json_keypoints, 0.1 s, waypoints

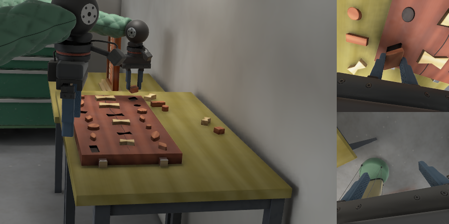R 493 -464 234, 0 0 -100, 0 -100 0, 110. L 611 569 48, 0 0 -100, -95 -32 0, 32. Base. Camera 605 -1499 568, 7 96 -28, 100 -5 8
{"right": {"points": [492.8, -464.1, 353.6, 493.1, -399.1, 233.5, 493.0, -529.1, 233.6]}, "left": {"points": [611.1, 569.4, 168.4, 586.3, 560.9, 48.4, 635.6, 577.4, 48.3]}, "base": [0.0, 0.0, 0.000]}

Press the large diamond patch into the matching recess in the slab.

{"right": {"points": [492.8, -463.8, 353.8, 492.7, -399.0, 233.7, 492.7, -529.0, 233.9]}, "left": {"points": [611.3, 566.8, 168.1, 590.8, 560.3, 48.1, 631.3, 573.6, 48.1]}, "base": [0.4, -0.3, 0.000]}
